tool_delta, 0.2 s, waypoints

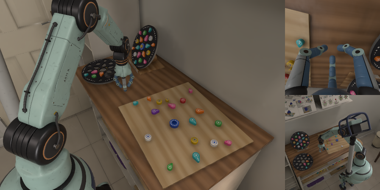R -128 661 832, -1 100 0, -13 0 99, 30, tips 0 -23 147, 20 11 147, -20 11 147. Base. Camera 721, -3 66 75, 100 5 0

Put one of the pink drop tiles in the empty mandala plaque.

R454454499501500512501t500500500i500501500m500500500 B500500500
